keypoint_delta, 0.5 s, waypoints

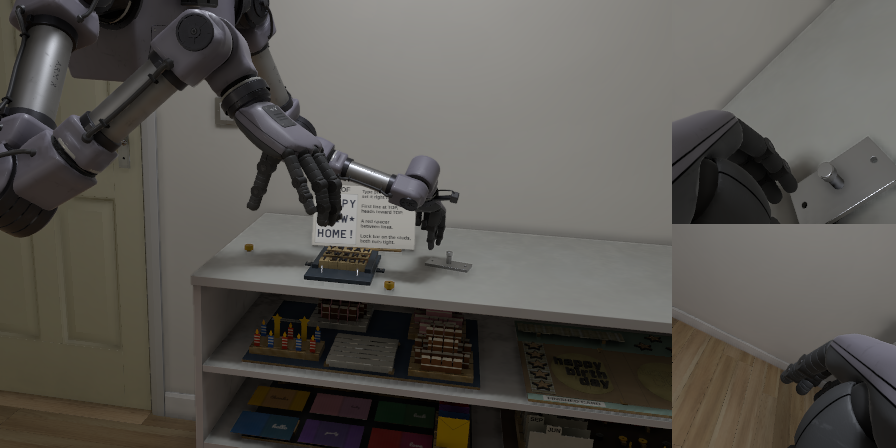R -49 213 864, 0 100 0, 90 0 -43, 96, tips 15 -12 123, 26 105 124, 5 106 125, -16 106 122, -40 102 103. L 268 491 1674, 0 100 2, -39 2 -92, 28, tips 15 -26 124, 22 -68 125, 5 -68 125, -11 -40 66, -27 -37 60. Base. Camera 558, 1 26 97, 100 -4 0

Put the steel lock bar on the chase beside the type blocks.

R500500500499501501499501501 L547508512498499501498501491t500500500i500500500m500500501r500501500l500500500 B500500500
